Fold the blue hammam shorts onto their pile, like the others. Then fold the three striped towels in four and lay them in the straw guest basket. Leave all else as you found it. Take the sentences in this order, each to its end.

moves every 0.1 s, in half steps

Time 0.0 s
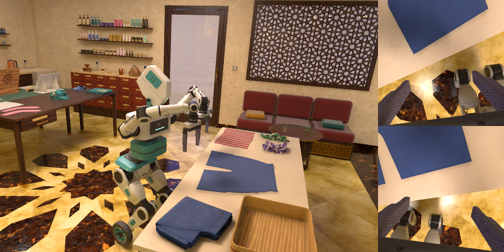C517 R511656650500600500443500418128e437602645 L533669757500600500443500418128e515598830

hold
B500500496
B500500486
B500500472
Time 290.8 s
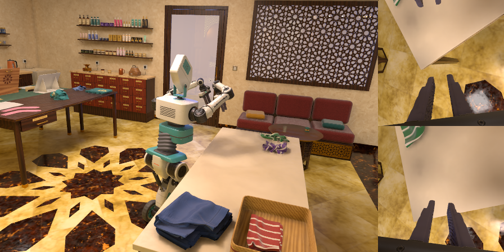C517 R593647871537592511436534431026e582592793 L561647900540591507436534431026e463619900

B505499424
B505500422
B505500420
B505500418
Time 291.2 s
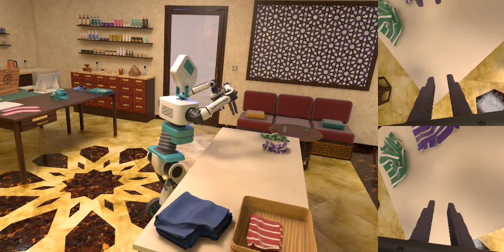C517 R613647841539592501421534448026e584592768 L589647877541591498421534448026e494619901

B505499417
B505499416
B505500416
B505500416
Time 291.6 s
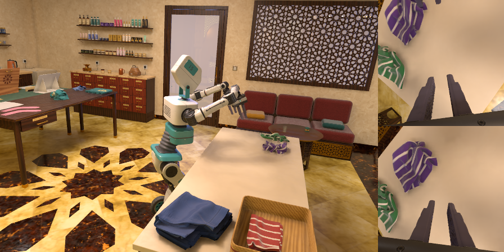C517 R626647805538592492411534470026e579592742 L611647846539591487411534470026e526619894

B505500418
B505499420
B505499422
B504500424
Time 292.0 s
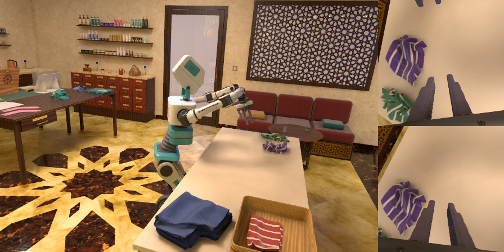C517 R629647769535592483406534493026e568592719 L625647813535591478406534492026e553619879

B504500428
R498500501 B504500432
B504500436
B504500440
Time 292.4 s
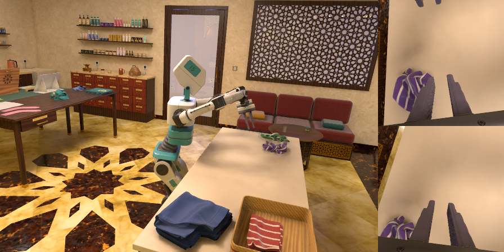C517 R625647742531592477406534510026e555592702 L630647786530591472406534510026e574619862

B503500446
B503500452
R501500502 L500500503 B503500457
R501500502 B502500463
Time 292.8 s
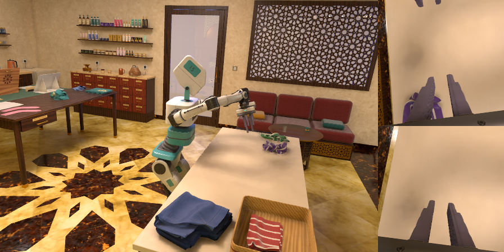C517 R618647719527592472409534525026e543592692 L630647762525591468409534525026e586619847

B502500469
B501500476
R501500502 B501500483
R502500503 L500500503 B501499490
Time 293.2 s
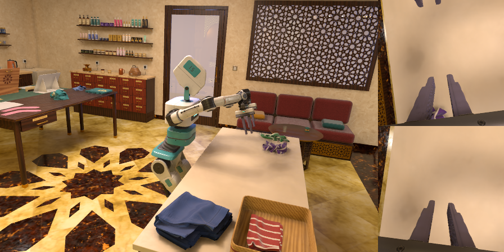C517 R614647710525592470411534531026e537592688 L628647752523591466411534531026e591620839

hold
R500500500 L501500502
hold
hold
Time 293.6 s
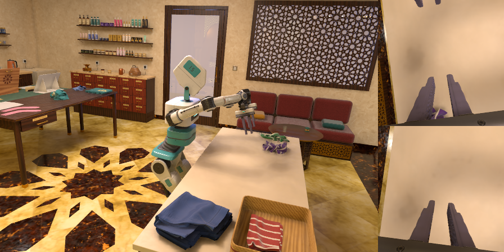C517 R614647710524592470411534531026e536592688 L628647752523591466411534531026e592620838

hold
R496500498 L502502503500498500514
R493502497503500500500 L504502509500494500500
R487504492507498500500 L508504519498488501500
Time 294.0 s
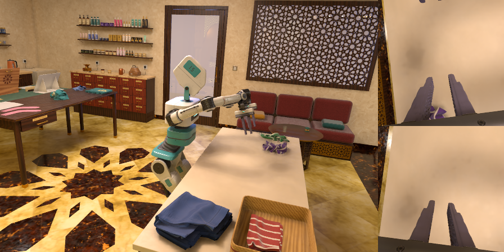C517 R614647710524592471411533532026e536592686 L629647753524591466411534529032e592620839

R480506489510498500500 L513508525498484501500
R472506485513498501500 L520512535498478504500
R466508483517498500500 L524514544498474504500
R461508479520496501500 L526516550498470504500
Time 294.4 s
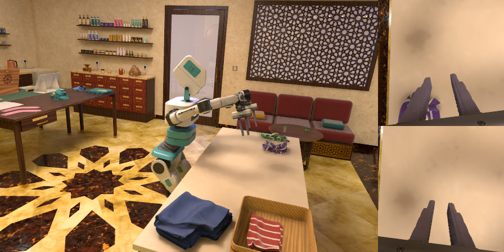C517 R607649706525595482411530533026e530593677 L634650761528591469406532511040e591622844

R457508477521496502500 L528518554498466504500
R455510478521496502500 L531522554496464505500
R455510478521496502500 L532524556496464505500
R457510477521496502500 L532524556498466504500
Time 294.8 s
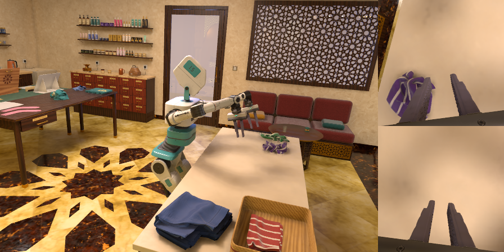C517 R597651701525597498409524535026e519598664 L641655773532591475405529485040e591625851

R457508477521496502500 L532526553498466504500
R457508477520496501500 L532526553498464504500
R455508478520496501500 L532528553498464504500e493506525
R455508478521496502500 L534530555498466504500
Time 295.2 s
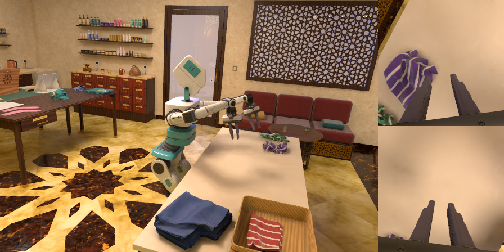C517 R587653696525596514408519535026e507605654 L648661785535592482412525460040e589627856

R457508477521496502500 L535528553496466505500
R457508477521496502500 L534530552495466503500
R455508478520496501500 L534530552495466503500
R457506477520496501500 L534532552492466503500
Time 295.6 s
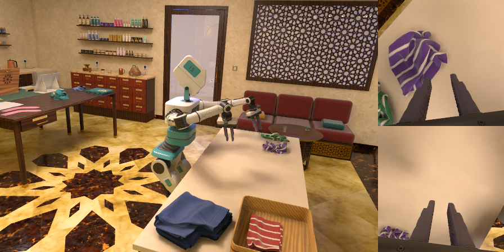C517 R579654692524593528407514535026e495612648 L654667795535593487423521440040e588630860

R457506477521496502500 L536532551488466501500
R454508476521496502500 L536536548486468500500
R455506475521496502500 L538538547486468500500
R457506477521496502500 L540540546487468502500
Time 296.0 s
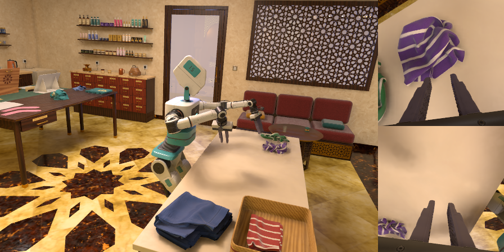C517 R568655686523586545406507534026e483618645 L664675807538592487442512419040e586634865

R457506477518496502500 L541540544487468502500
R458506478518496502500 L540538543487470499500
R463504479517498500500 L535536539488474501500e494510509
R470504482513498501500 L529530534490478500500
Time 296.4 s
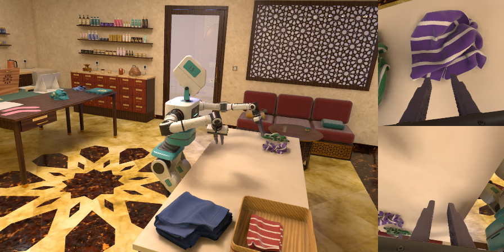C517 R559657682522580557406502533026e473623644 L672684815539591487461503408040e585638866

R476502487511498502500 L523524525493482500500
R483502493508498501500 L516518516496488501500
R489502495 L510510507497494500500
R495502496
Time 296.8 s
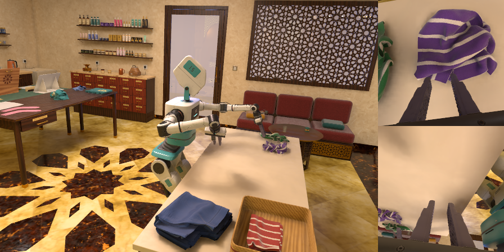C517 R556657680521577561405500532026e469624644 L675687819540591487468500405040e585639866

hold
L500500500
hold
R503500500500500500508 L500500500500500500493
R508502504500502500500
R519506509501504502500 L501502502500502500500
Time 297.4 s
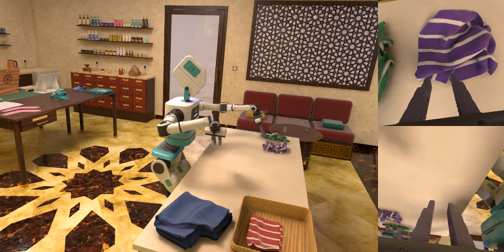C517 R556657680521577561405500532026e470624644 L675687819540591487468500405040e585639867

R533512516501510502500 L501504502499504498500
R552518522500516500500 L501506502499506498500
R568522530499522498500e527488500 L500508503499510498500
R581528536500526500500 L502510503498512497500
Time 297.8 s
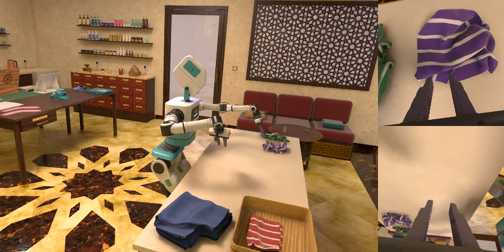C517 R565660684525577559408499540034e475623644 L675688819540590485465500406033e585640868

R587528539500528500500 L502510503498512497500
R589530540498530501500 L502510503498510497500
R590530537500530500500 L502510503498510497500
R590530537499528498500 L501510504498512497500
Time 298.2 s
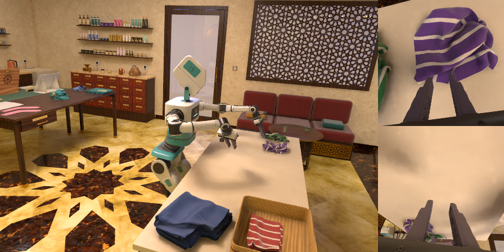C517 R586667693537578551420499560034e488621645 L676690820541589479456499410033e583641870

R590530537499530498500 L502510503499512496500
R589528540499530498500 L502510503499512496500
R588530538500530500500e574484526 L502510503498512497500
R590532537500530500500 L502510506498512497500
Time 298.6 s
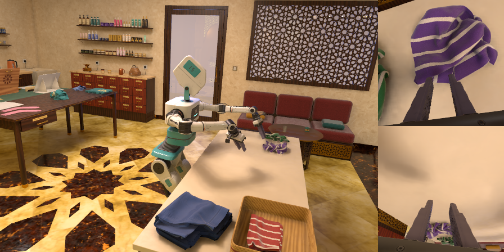C517 R606674701547578542435499576034e503619649 L676693821542587474448500415033e582643872

R590530537499530498500 L501510504498512497500
R588530538499528498500 L502510503498512497500
R589530535498528501500 L502510503498512497500
R589530535498530501500 L502510503498512497500
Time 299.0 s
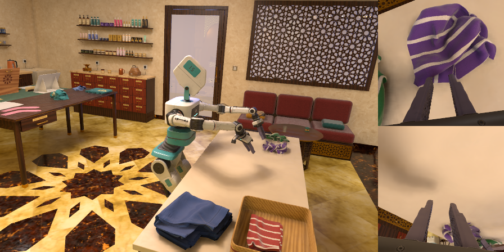C517 R625681709554579531452499588034e521617658 L677695821541586469440500420033e581644873

R586530535499530498500 L501510504498512497500
R583528534499528498500 L501510504498510497500
R574524529500524500500 L501508502498508497500
R561520523500520500500 L501506502499508498500
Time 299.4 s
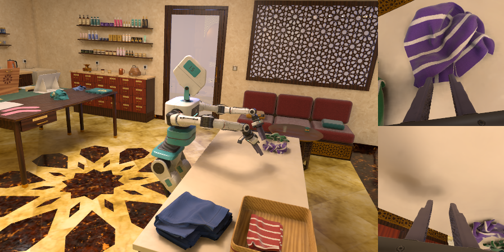C517 R641686716558579520468499595034e537618673 L677697822541584465435500424033e580646874

R539514514499514498500 L500504503500506500500
R523508508499510498500 L500502500500504500500
R511502502
hold
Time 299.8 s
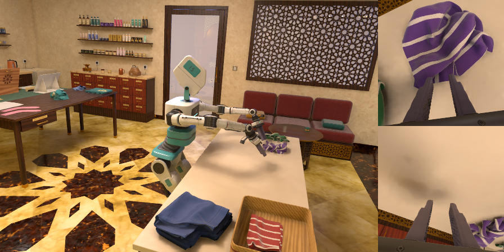C517 R649689719560579514478499597034e542619679 L677697822539584463432500427033e580646874

hold
hold
L500508497
L501514494
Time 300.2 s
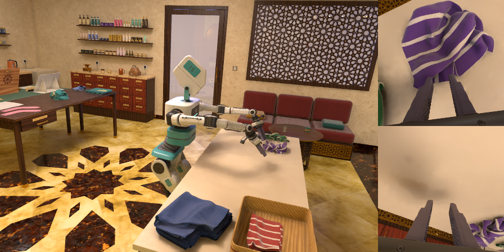C517 R649689719560579514478499597034e541619679 L677698822539584463432500427033e580646874

L504522492
L507524490
L511524488
L512522489
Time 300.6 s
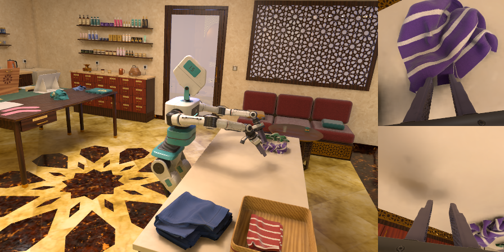C517 R649689719560579514478499597034e541619679 L679703820539584463432500427033e581648871

L510518490
L510514493
hold
hold
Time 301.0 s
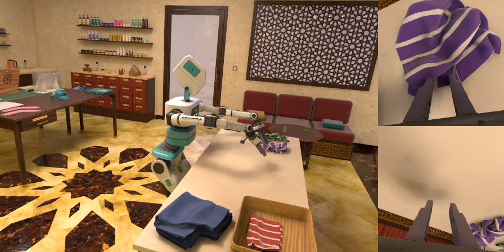C517 R649689719560579514478499597034e541619679 L681705818540584463432500427033e583649868

hold
L500508500
L500508500500500500497
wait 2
L500508500501500502508
L500508500501500502497
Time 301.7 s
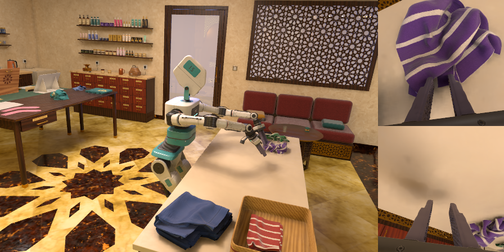C517 R649689719560579514478499597034e541619679 L681705818540584463432500427030e583649868

hold
hold
L498508501500500500508
hold
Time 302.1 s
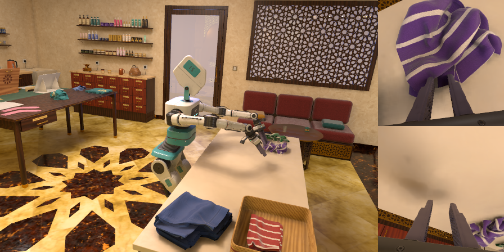C517 R649689719560579514478499597034e541619679 L681705818541583463432501427028e582649868

L498508501500500503497
hold
hold
L498508501500500500508
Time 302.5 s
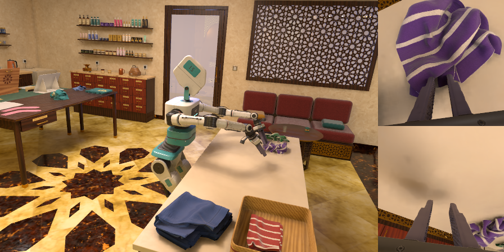C517 R649689719560579514478499597034e541619679 L681705818540584463432500427025e583649867

L497508500501500502497
hold
hold
hold
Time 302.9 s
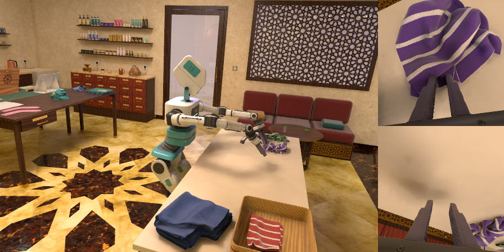C517 R649689719560579514478499597034e541619679 L681705818540584463432501427022e583649867

L498506501500500500497
hold
L498508501500500503497
hold
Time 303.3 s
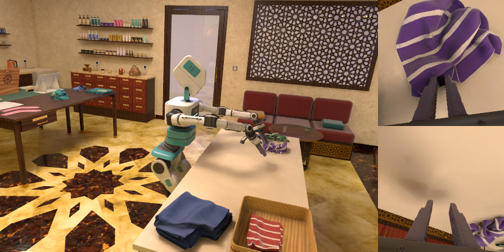C517 R649689719560579514478499597034e541619679 L681705818540584463432500427016e582649868

L497508500501500502497
hold
L498508501500500503497
hold
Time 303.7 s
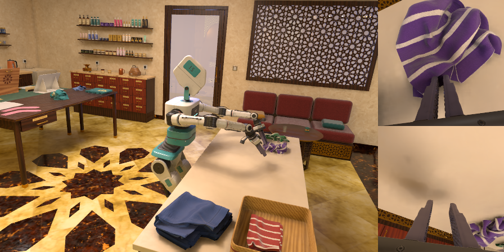C517 R649689719560579514478499597034e541619679 L681705818540584463432500427011e583649867

L497508500501500502497
hold
L497508500500500500497
hold
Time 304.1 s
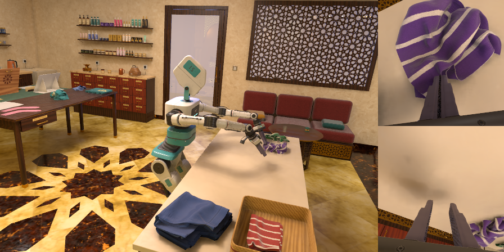C517 R649689719560579514478499597034e541619679 L681705818541583463432501427003e582649868

hold
L498508501
hold
L498508501500500503508
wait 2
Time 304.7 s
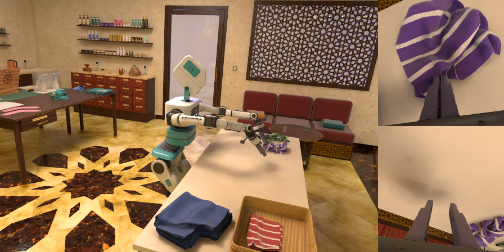C517 R649689719560579514478499597034e541619679 L681705818540583462432500427003e582649868

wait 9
L498508501501500502504
hold
hold
hold
hold
hold
L490488514500504500500
L481468525499506498500
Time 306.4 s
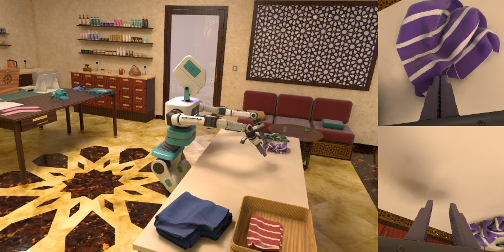C517 R649689719560579514478499597034e541619679 L680703820540583462430501428003e582649869

L477452533502510489500e474480557
L472452537507514483500
L471460532508514480500
L476474525507512483500
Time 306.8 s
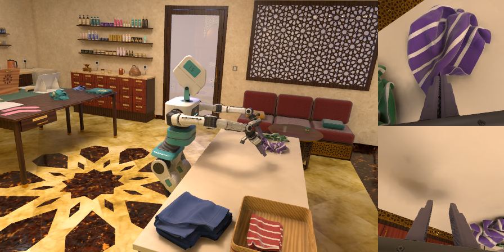C517 R649689719560579514478499597034e541619679 L674694827547580462425513435003e575646882

L488486514
L498496504500502497500
hold
L500500500
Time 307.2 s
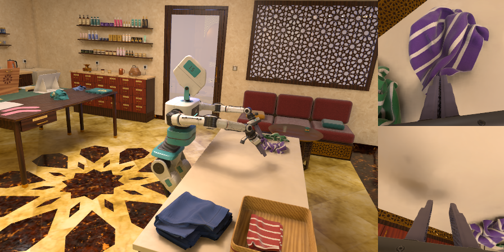C517 R649689719560579514478499597034e541619679 L673693828549579462424516437003e572645886

hold
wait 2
L500500497
R501500502 L502500496 B500500502
R502500506 L503500493 B500500505
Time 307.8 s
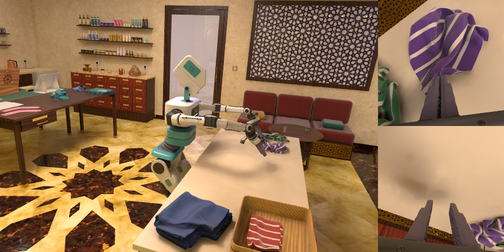C517 R649689719560579514477499597034e542619679 L673693828549579462425516436003e572645886

R504502512500498500500 L501500492500502500500 B500500507
R504500512 L504500488 B500500509
R505500511500498500500e505494511 L505500482500504500500 B500500512
R505500511 L505500477 B500500514
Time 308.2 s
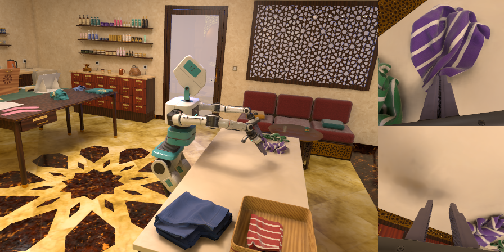C517 R651689726559579517473499596034e546619682 L672693831549579462425516436003e571645886

R504500512500498500500 L508500473500504500500 B500500516
R502502510 L509500467500506500500 B500500517
R502500510500498500500 L510500461502506499500 B500500519
R501500509 L512500458502506499500 B500500520
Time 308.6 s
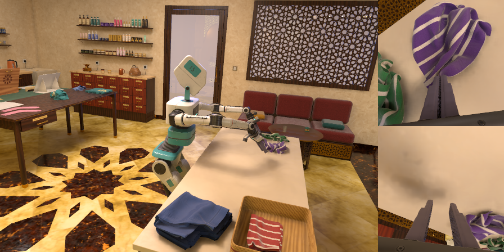C517 R655689738558579521467499594034e552619688 L672693833550579463426516435003e569646886

R501500509500498500500 L514500454500508500500 B500500522
R502500506 L513502449500508500500 B500500523
R502500506 L515500445500508500500 B500500523
L517500444500508500500 B500500523
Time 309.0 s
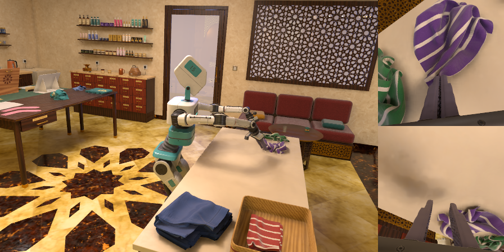C517 R658689751556579525460499592034e558620694 L671693835550579464427516434003e567647885

R500500503 L517500441500508500500 B500500523
L515500441500508500500 B500500523
L515498441500508500500 B500500523
L516500442500510500500 B500500522
